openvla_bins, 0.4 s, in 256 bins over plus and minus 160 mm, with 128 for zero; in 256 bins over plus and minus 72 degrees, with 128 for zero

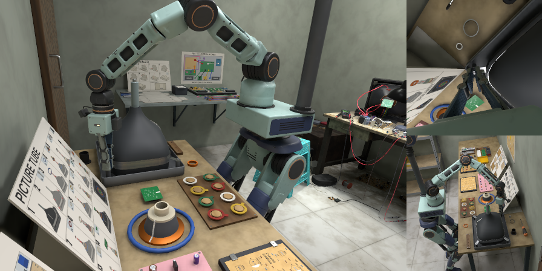R -324 96 875, -6 94 34, 9 -33 94, 8. Base. Camera 480, 6 -94 -34

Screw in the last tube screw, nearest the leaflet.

128 128 129 123 207 157 10 128 128 128
